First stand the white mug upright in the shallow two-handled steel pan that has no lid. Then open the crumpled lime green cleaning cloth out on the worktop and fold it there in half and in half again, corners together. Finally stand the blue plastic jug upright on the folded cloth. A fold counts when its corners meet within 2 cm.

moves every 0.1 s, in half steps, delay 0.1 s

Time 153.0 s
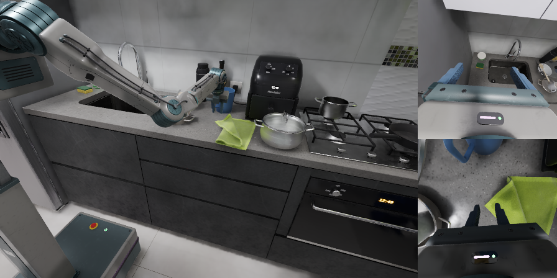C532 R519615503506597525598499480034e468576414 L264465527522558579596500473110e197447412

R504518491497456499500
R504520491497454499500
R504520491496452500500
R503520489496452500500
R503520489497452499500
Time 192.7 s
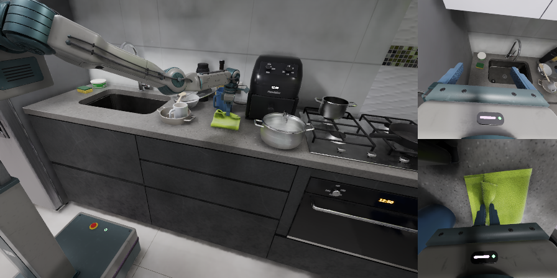C532 R534620506500600500477500403008e467557445 L264465526522558579596500473110e197447412

R504520526507500493500
R503526517507500493500
R501522506
hold
R499504498
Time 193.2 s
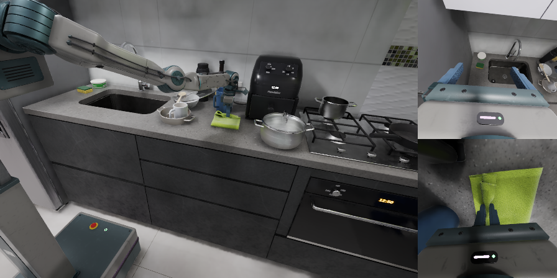C532 R535624510504600504477504403008e466556448 L264466527522558579596500473110e197447412

hold
hold
hold
R499496498500500500540
R499496498500500500540
R499496498500500500540
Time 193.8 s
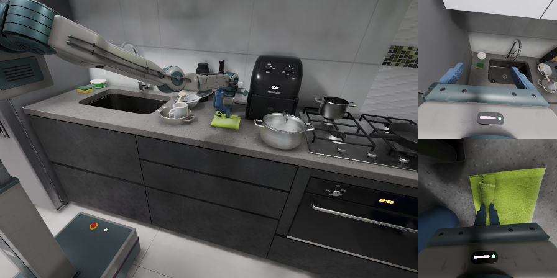C532 R535625510504600504477505403008e466556448 L264465527522558579596500473110e197447412

R498498497500500500540
R498498497500500500540
R498498497500500500526
hold
hold
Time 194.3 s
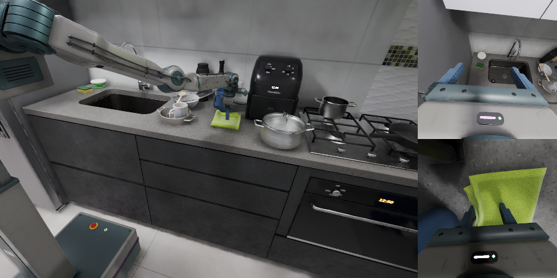C532 R535625510504600504477505403055e466556448 L264465527522558579596500473110e197447412

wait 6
R501484506500496496504
R507472512499492491505
R509458511496486486500
R508452502494480483500
R506448494493476481500
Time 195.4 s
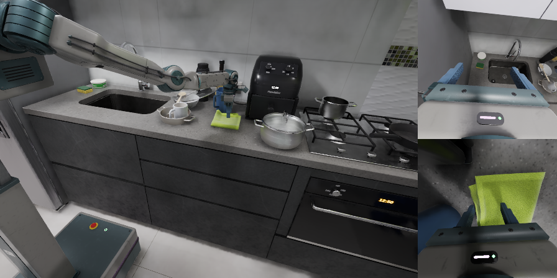C532 R537621511508600503482505402060e466556449 L264465527522558579596500473110e197447412

R506448487495474480500
R505452478495474480500
R504458472495474480500
R502470468494476483500
R499480472496482486500
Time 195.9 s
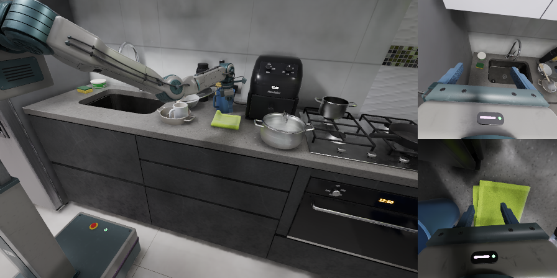C532 R538612508522598502500502400060e466564441 L264465527522558579596500473110e197447412

R499488479497488492500
hold
hold
hold
hold
R498500497500492500500
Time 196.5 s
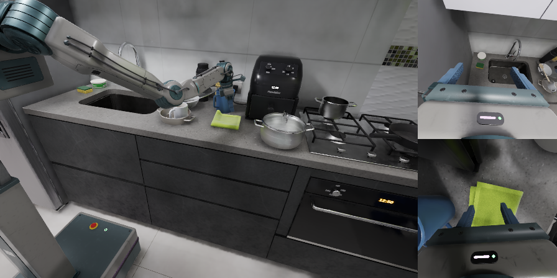C532 R538610506526597502507500400060e466568436 L264465527522558579596500473110e197447412

R496500498499482503500
R495502496500470504500
R495504496499460506500
R494506494499454506500
R492506495498452508500
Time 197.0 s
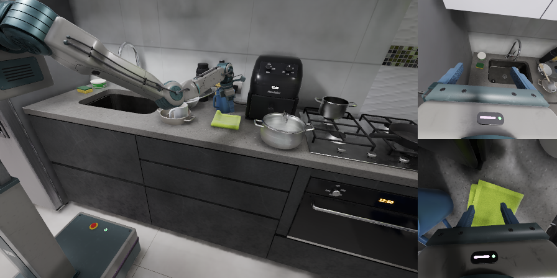C532 R538611505524597505520500402060e467568434 L264465527522558579596500473110e197447412

R492506495498452508500
R494504494497452507500
R494506494497452507500
R493506493495452508500
R493506493494452506500
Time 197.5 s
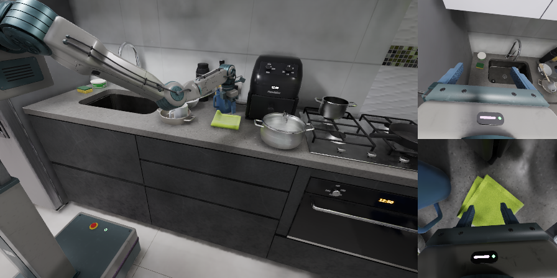C532 R537613505517598509550500414060e468568432 L264465527522558579596500473110e197447412

R493504493494452506500
R493504493494452506500
R493504493494452506500
R493504493493452504500
R493506493493452504500
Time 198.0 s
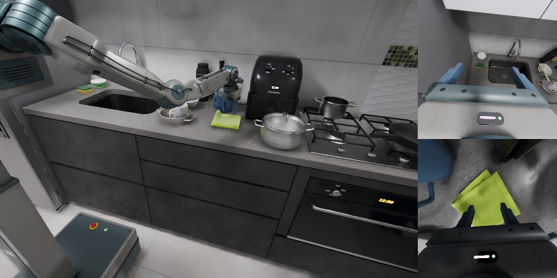C532 R536614503509599510576500435060e469566432 L264465527522558579596500473110e197447412

R493506493493452504500
R495506492493452504500
R495506492492452503500
R495504492492452503500
R494504490492452503500
